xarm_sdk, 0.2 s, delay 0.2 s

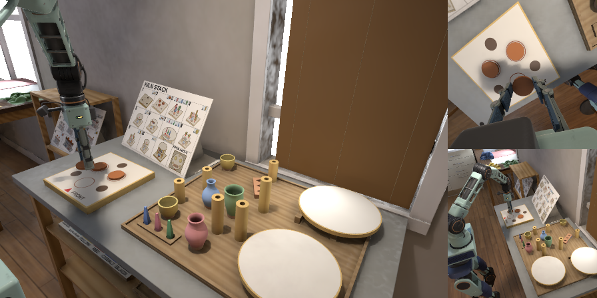R 441 403 115, 0 -1 -100, -32 -95 1, 52. Base. Camera 55 -403 539, 73 52 -44, 59 -81 2
arm.set_servo_cartesian([440.6, 402.6, 115.2, 179.2, 0.0, -18.5])
arm.set_gripper_position(319)
base.move(0.0, 0.0, 0.0)

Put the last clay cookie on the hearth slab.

arm.set_servo_cartesian([435.1, 422.6, 70.0, 179.7, 0.1, -18.9])
arm.set_gripper_position(256)
base.move(-0.1, 0.1, 0.0)
